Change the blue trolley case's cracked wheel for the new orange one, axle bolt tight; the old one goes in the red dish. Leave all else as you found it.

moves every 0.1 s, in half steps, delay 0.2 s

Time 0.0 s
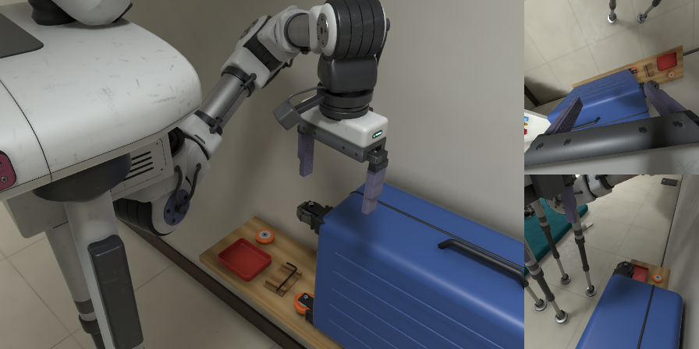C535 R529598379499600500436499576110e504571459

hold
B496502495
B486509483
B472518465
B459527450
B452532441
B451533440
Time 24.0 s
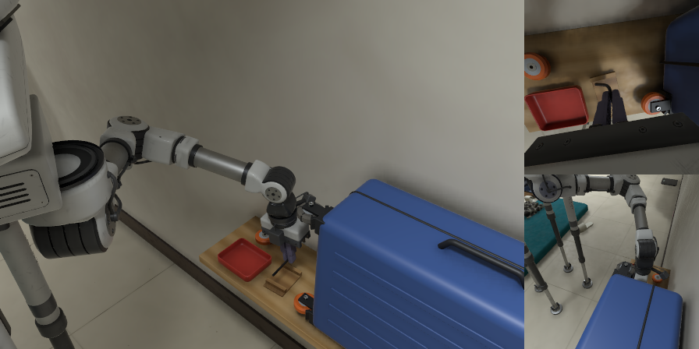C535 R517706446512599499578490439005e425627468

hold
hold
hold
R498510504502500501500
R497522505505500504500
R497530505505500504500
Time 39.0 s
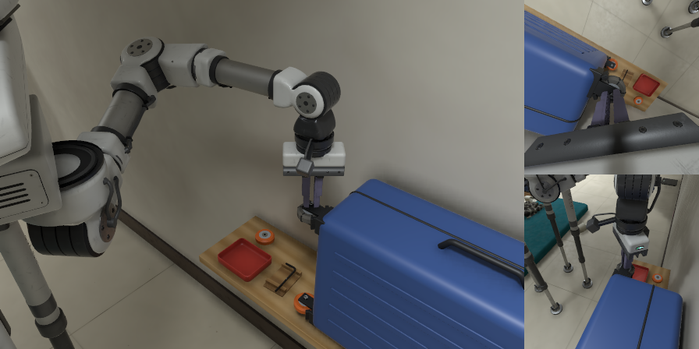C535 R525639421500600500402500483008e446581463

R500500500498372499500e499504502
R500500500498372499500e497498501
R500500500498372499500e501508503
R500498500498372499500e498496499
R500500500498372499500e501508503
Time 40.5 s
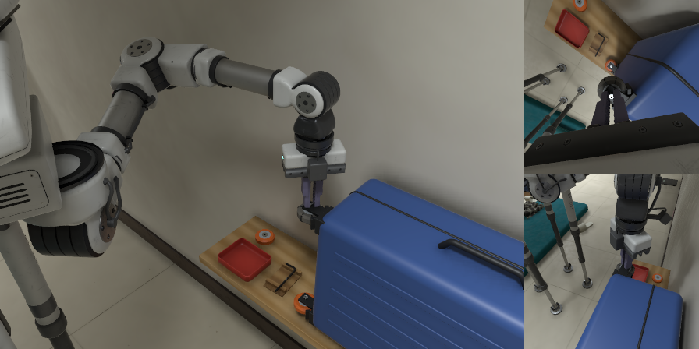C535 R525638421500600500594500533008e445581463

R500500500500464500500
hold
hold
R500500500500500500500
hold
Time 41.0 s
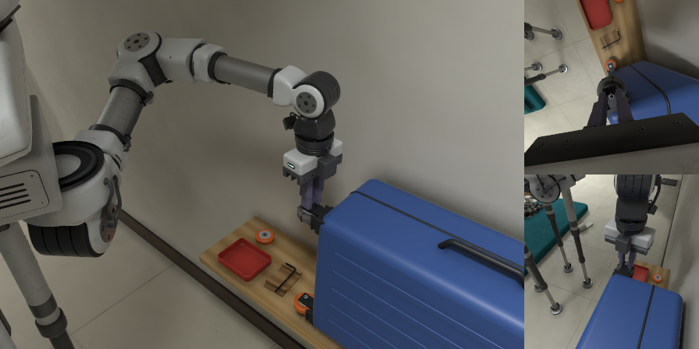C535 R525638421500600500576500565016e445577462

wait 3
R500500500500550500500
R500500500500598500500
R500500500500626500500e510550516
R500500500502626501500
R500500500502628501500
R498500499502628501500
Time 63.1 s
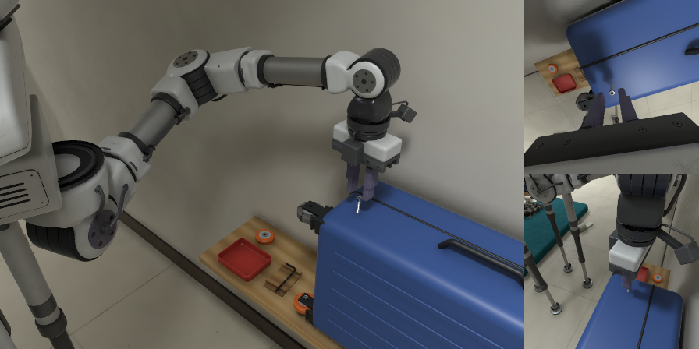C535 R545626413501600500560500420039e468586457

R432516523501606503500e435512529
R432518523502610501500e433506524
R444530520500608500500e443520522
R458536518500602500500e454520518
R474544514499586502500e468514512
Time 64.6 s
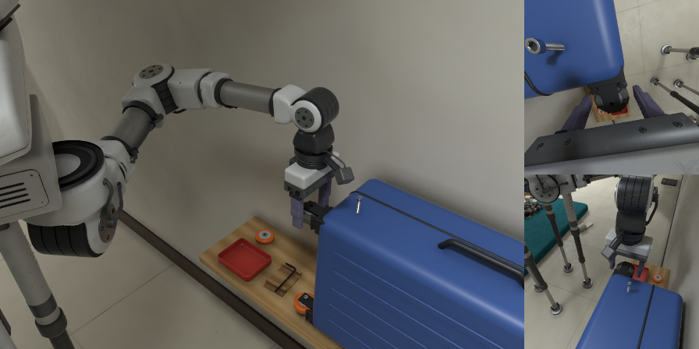C535 R525646421500600499431499427064e448596467

R500500500500500500490
R500500500500500500490
R500500500500500500490
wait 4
R489500510
R476500522
R465500532
R461500537
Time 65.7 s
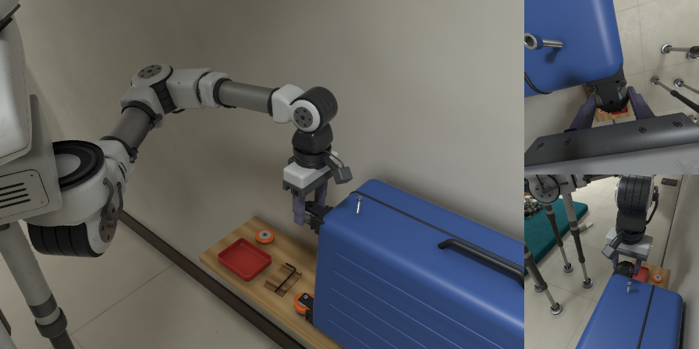C535 R523646422500600499431499427055e445596467

R459502540502500501500
R459510540501504503500
R458534542501516503500
R458562547502530501500
R454588551500542500500
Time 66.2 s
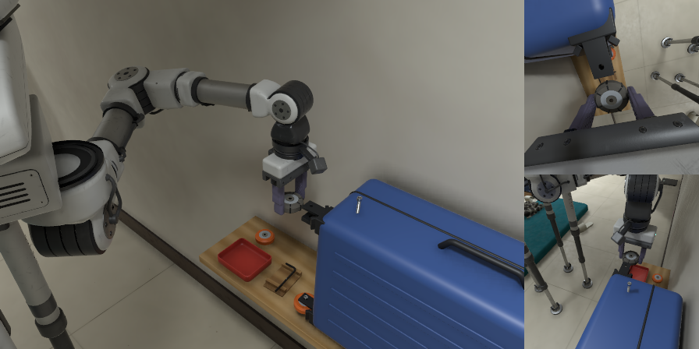C535 R513648432500600499428499430055e431599469

R450602554500548500500
R449608558502552501500
R448608559502552501500
R448608559502552501500
R448608559500554500500
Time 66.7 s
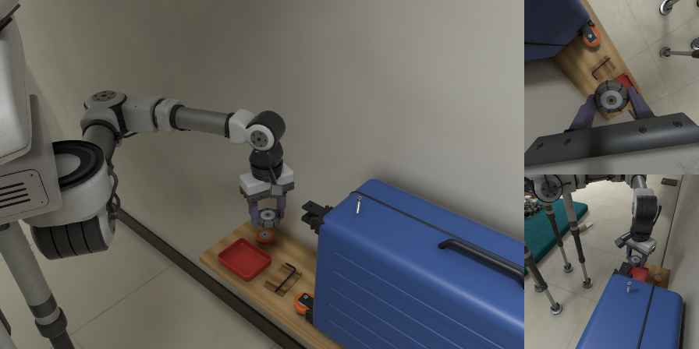C535 R501673446500600500407500464055e414613469

R449608558500554500500
R449604556500552500500e449538481
R459596545502546501500e466538484
R471584533502540501500
R485562517502528501500
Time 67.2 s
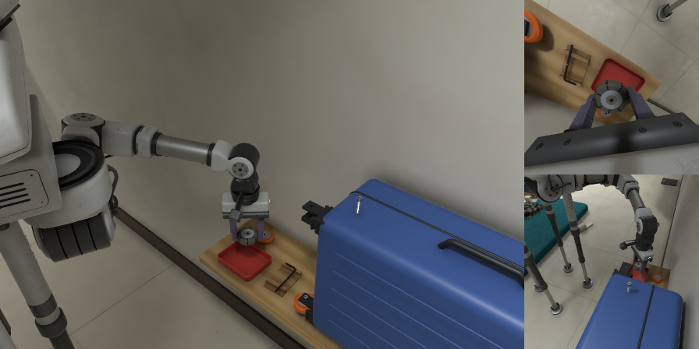C535 R488700459500600499400500508055e400624464

R492538507500518500500
R497518501
R500506500
hold
hold
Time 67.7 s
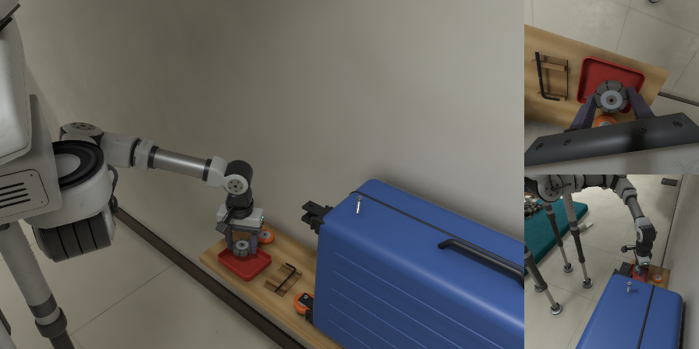C535 R486709461500600499403500523055e399627463

hold
R503516499
R504534497
R504546495
R504542495
R503532499
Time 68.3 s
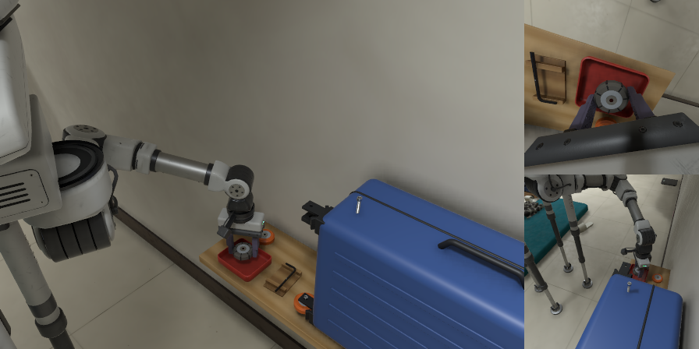C535 R487715461500600499403500522055e401629463

R500520500502500501510
R500508500
hold
R500500500
hold
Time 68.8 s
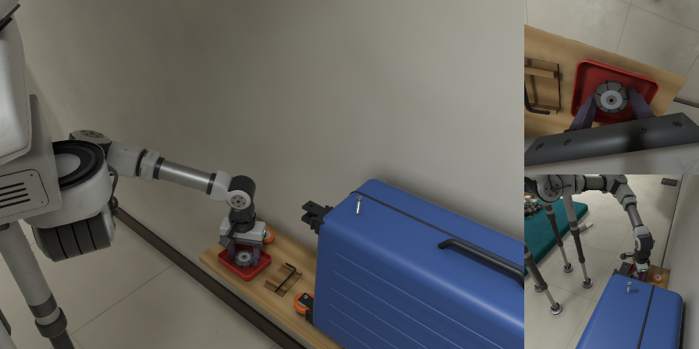C535 R487719461499600500403499522065e402632463

hold
R500482500e492498498
R502462501500500500511
R506450507501500498500
R512454521
R528470553504500500500
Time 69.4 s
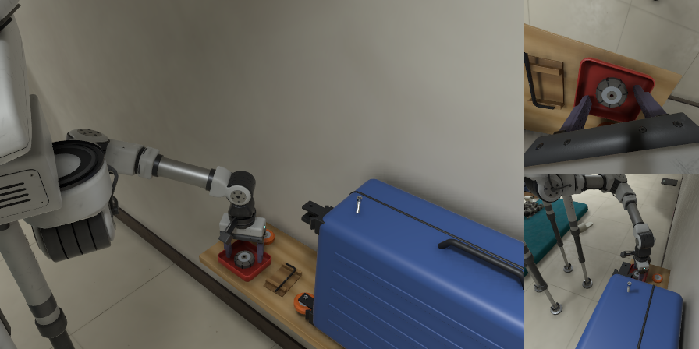C535 R488714461500600500403500522076e401629464

R547486579507500499500
R553496589508500497500
R549498585508500497500e546504510
R536496564
R522498541
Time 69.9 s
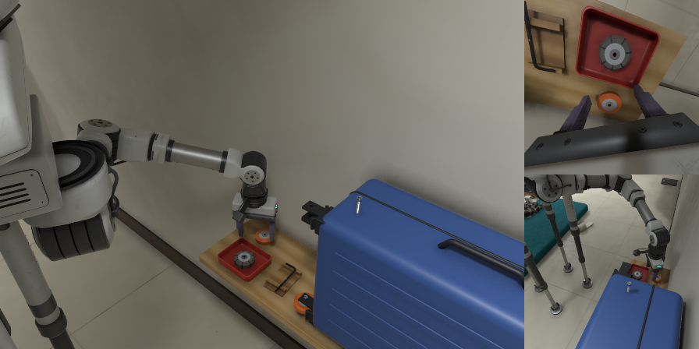C535 R498710478501600505403500522076e411627467

R511498519503500499500
R504500506
hold
hold
hold
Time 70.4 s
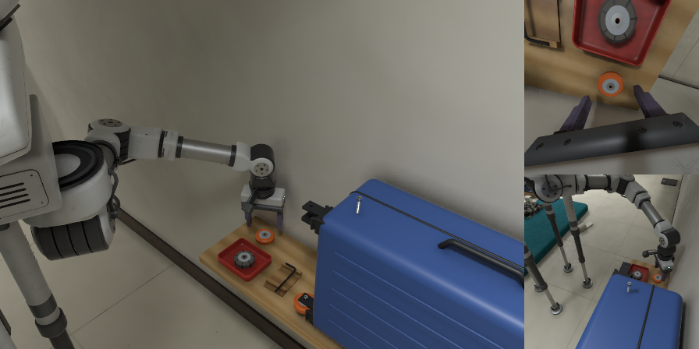C535 R501709484501600507403500522076e414627467

R500514500500500500494
R500528500
R501542498
R502546496
R502542496
R500530500
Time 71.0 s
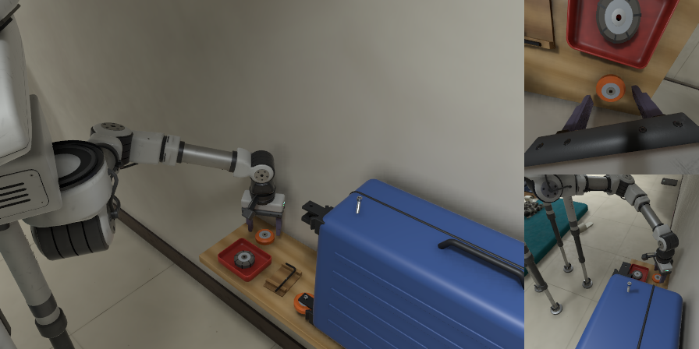C535 R501717483501600507403500522070e415630467

R498516499
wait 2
R500498500500500500460
R502500501500500500460
R502500501500500500460
R500500500
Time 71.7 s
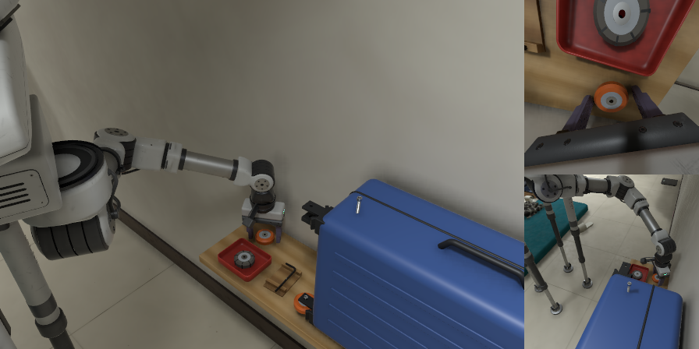C535 R501721483501600507403500522070e416632466

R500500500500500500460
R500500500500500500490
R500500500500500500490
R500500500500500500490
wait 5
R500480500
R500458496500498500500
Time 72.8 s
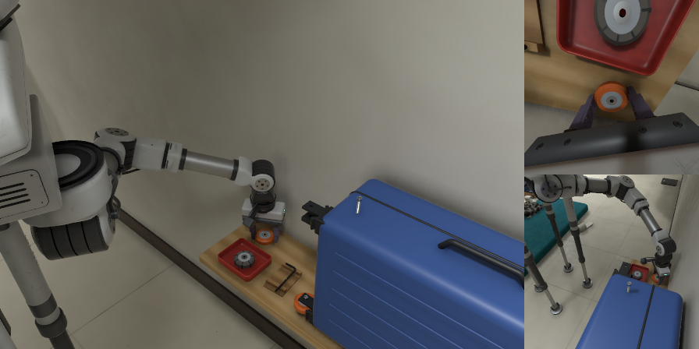C535 R501721483501600507403500522055e416632467

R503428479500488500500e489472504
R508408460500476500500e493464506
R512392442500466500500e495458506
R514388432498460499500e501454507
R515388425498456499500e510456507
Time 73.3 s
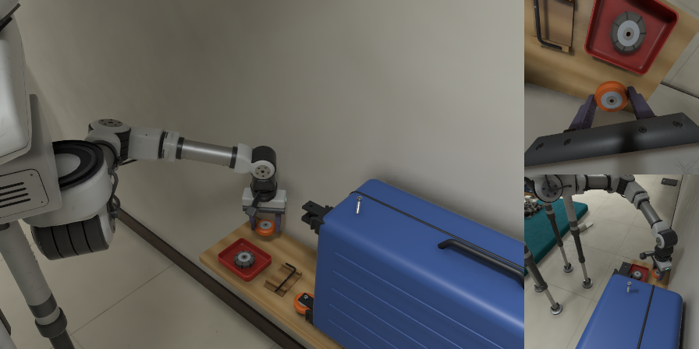C535 R502702477500600507400500508056e414624468

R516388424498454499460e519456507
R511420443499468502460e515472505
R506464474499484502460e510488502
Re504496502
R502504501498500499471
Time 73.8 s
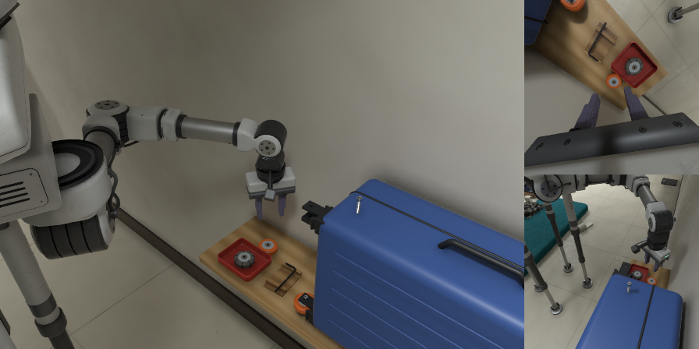C535 R505680462498600507402500479029e417616469

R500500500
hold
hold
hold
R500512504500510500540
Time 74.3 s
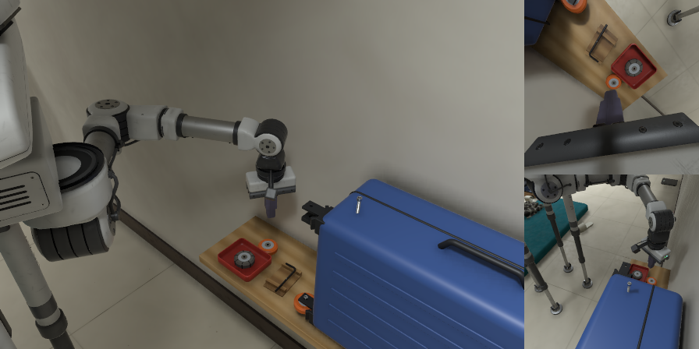C535 R505681462498600506402500479000e417616469

R498526510498520499540
R495554520496540500540
R495576529496558500540
R493592534495570502540
R493594534495572502540
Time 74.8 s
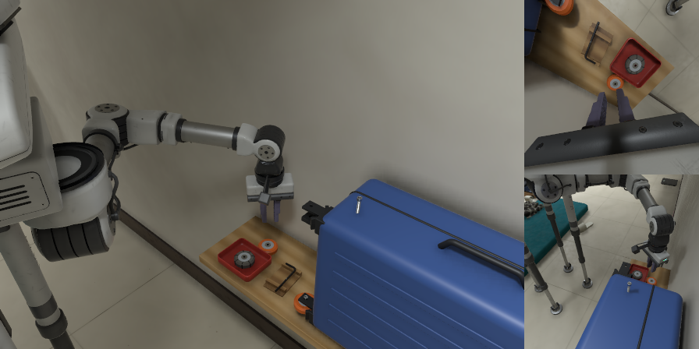C535 R505690466500600504400500504033e415620469

R493584530496562503528
R493568523497552501500
R497544516497536501500e504522497
R498528510500522500500
R500512504500510500500
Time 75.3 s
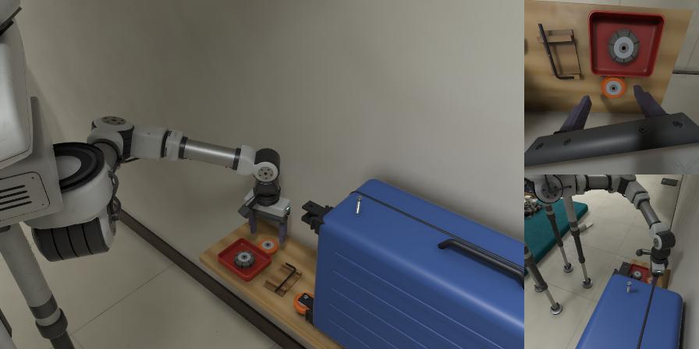C535 R503709472500600500414500551076e416627468

hold
hold
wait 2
R500512500
R502524501500500500494
R502538501
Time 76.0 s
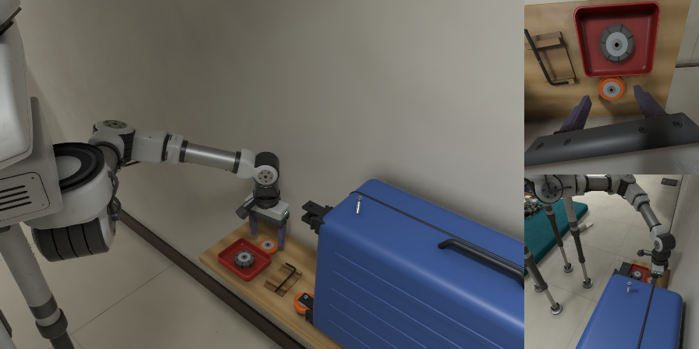C535 R503711473500600500416500555076e416628468

R500540500
R500536500
R500524500
R500514500
hold
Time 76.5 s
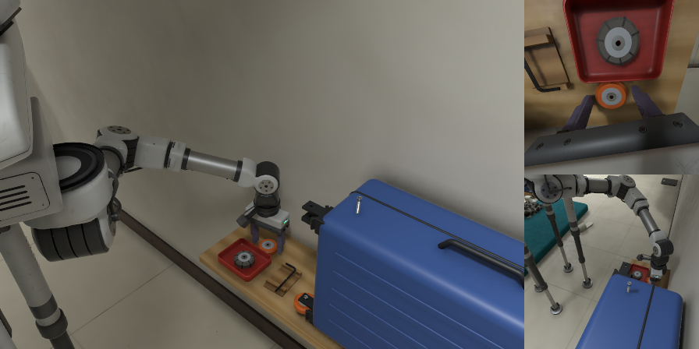C535 R503719473500600500416500555070e418632467

R500500500
R500498500500500500460
R500498500500500500460
R500500500500500500460
hold
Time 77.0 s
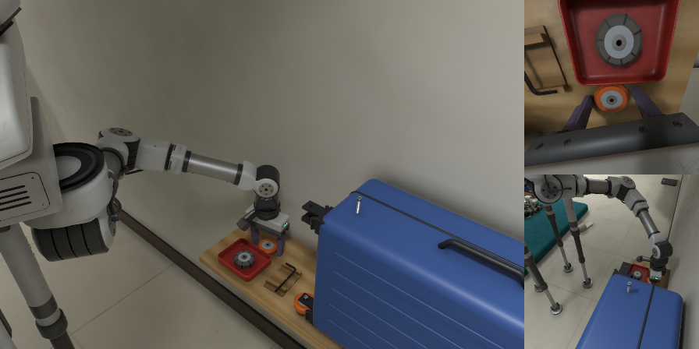C535 R503720473500600500416500555070e418632467

R500500500500500500460
R500500500500500500490
R500500500500500500490
R500500500500500500490
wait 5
R505490504
R509474509500498500500
R509446500500492500500
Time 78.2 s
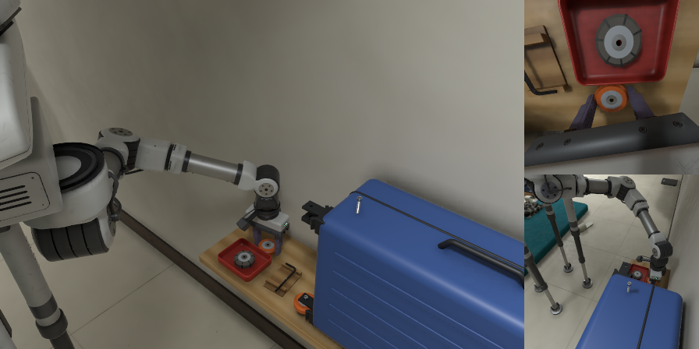C535 R503720473500600500416500555055e418632467

R505420485500484500500e491468505
R507400461500466500500e487462505
R510392441500448500500e497460505
R513388429500438500500e504458506
R514386427498436499500
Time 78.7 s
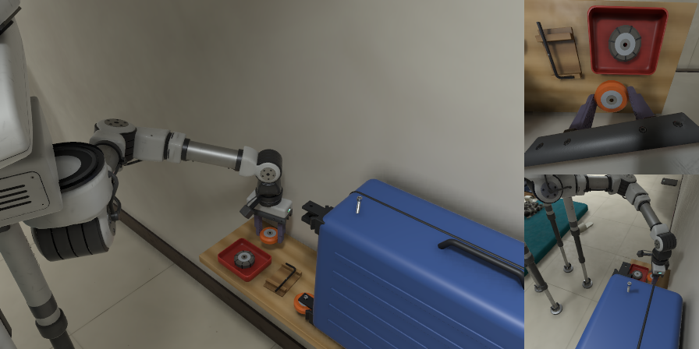C535 R505703469500600500408500540055e417624468

R512384426498434499500
R512384426498434499500
R512386426498434499500
R514386427498436499500
R513388429498436499500
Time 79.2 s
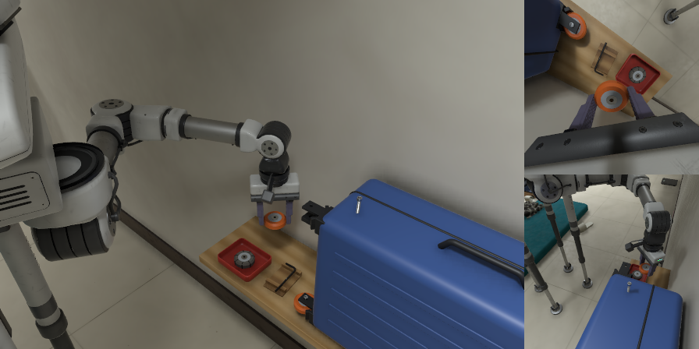C535 R508674451500600500401500485055e421612470

R515392430498438499500
R520412434498442499500
R525436441499452502500
R527466457499464502500
R524486472498478499500
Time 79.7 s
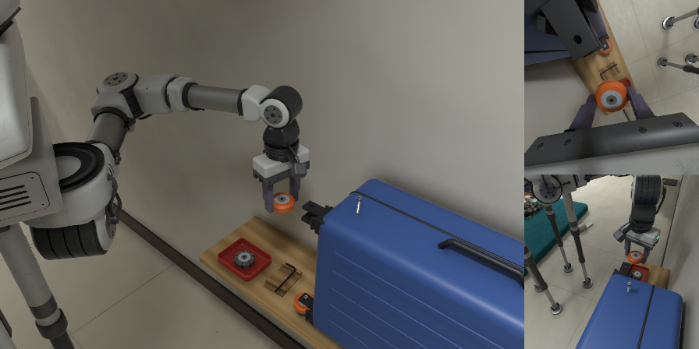C535 R512648434500600500422501437055e431597469

R513498486498488499500
hold
R500500500
hold
hold
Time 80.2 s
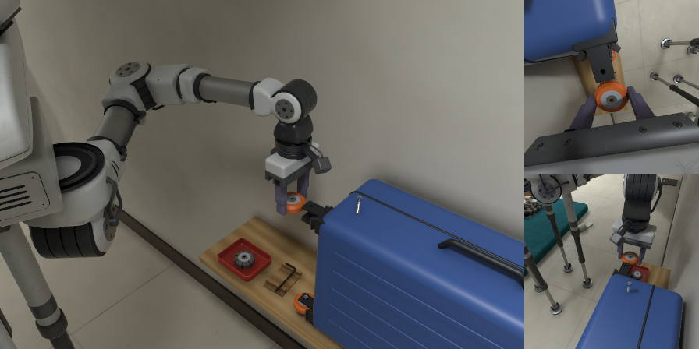C535 R516645429500600500432499427055e435594468

R503500499
R506500496501502498500
R510500493
R511498492
R509498491
R509500491
R509500491
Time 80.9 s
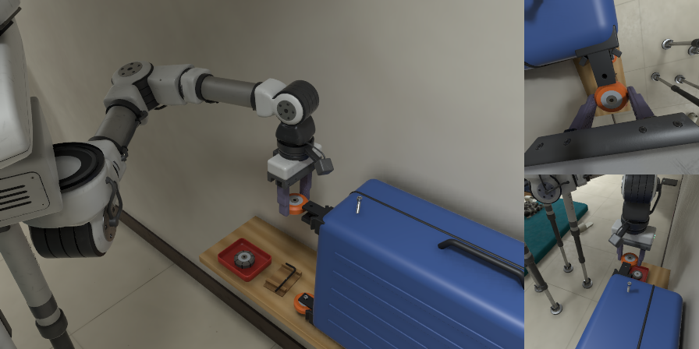C535 R518645427500600500431500427055e438594468

R509500491
R509500491
R509500491
R510500493
R508500493
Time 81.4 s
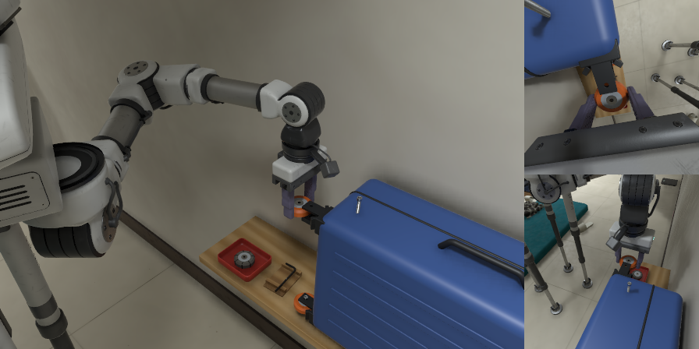C535 R520645425500600500431500427055e441594467

R509500491
R509500491
R511500492
R510500493
R509500491
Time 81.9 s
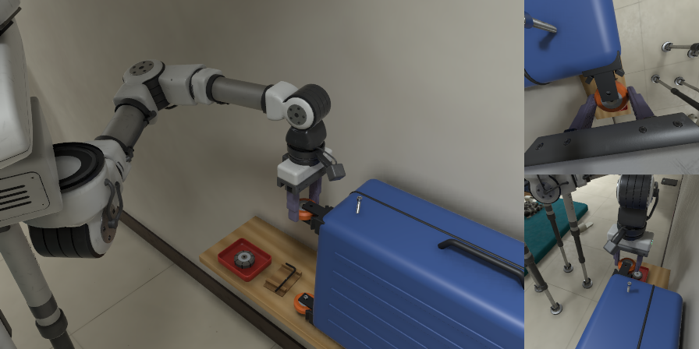C535 R522645423500600500431500427055e444593467

R509500491
R509500491
R507500494
R504500495500500500511
hold
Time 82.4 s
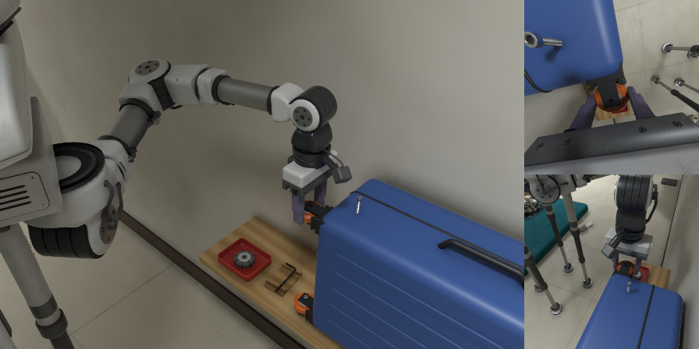C535 R524645421500600500431500427055e447593466

hold
hold
hold
hold
R500482500e503500499
R500464500500498500468
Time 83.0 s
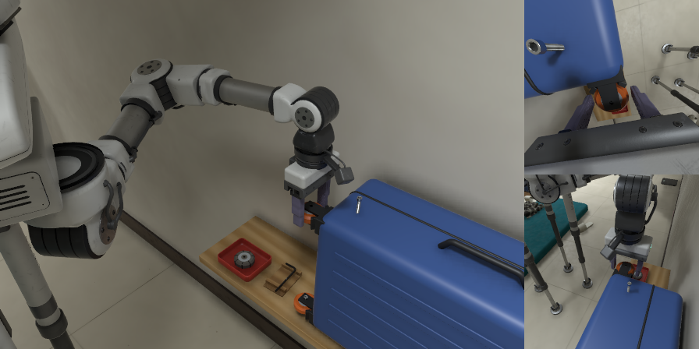C535 R525645421500600500431500427066e447593466

R501450498500494500500
R504446497500484500500
R509448491500458500500
R515452487498428499500
R519452483498406499500
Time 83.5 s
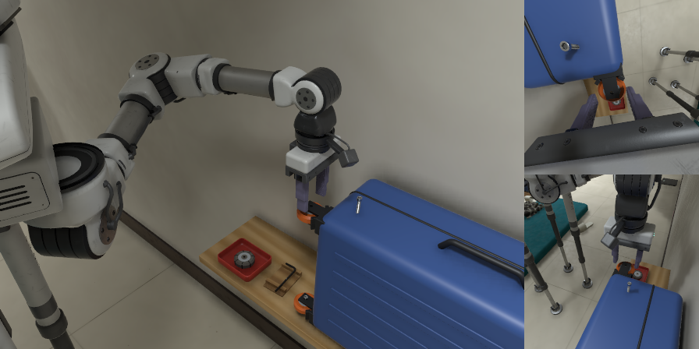C535 R526634420500600500442500419038e448587464

R525454481498396499500e519444474
R534466480500390500500e536470479
R545482484498388499500e542482480
R553496485498388499500e552500483
R557502487498392499500e551498480
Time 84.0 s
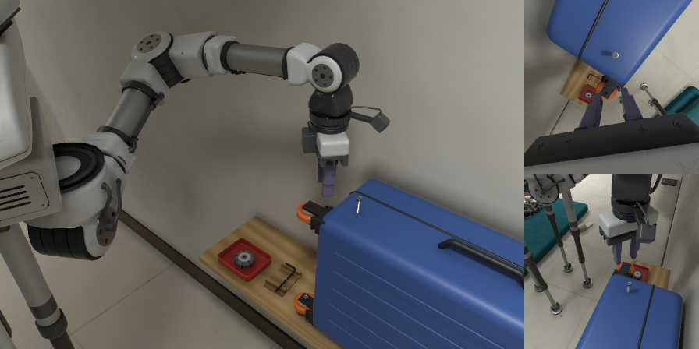C535 R533625416500600500526500403034e455577459

R555504486498400499500e551504482
R547502489501414498500e544510485
R533502491501438498500
R521502497500460500500
R511500501500480500500
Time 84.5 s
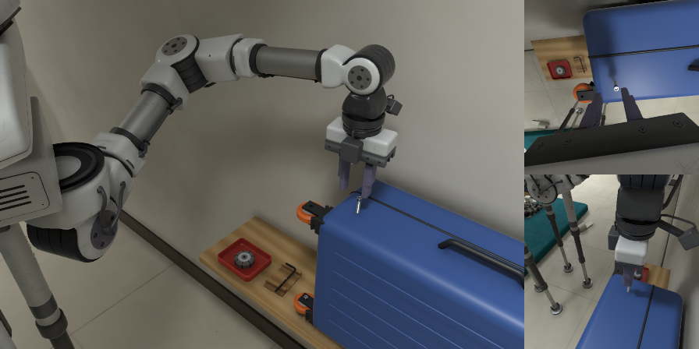C535 R545625413500600500587500450034e467578455

R503500499
hold
hold
hold
R498508499500500500486
R498514499
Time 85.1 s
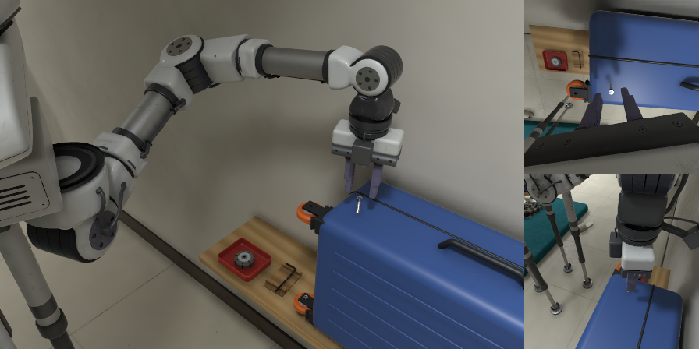C535 R546625412500600500591500458034e467577454

R498518499
R500516500
R500514500
R500512500
hold
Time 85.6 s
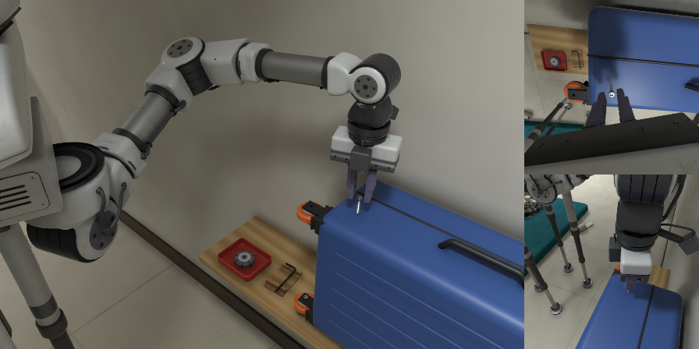C535 R546629412500600500591500458020e467579455

hold
R500500500
R500500500500500500480
hold
hold
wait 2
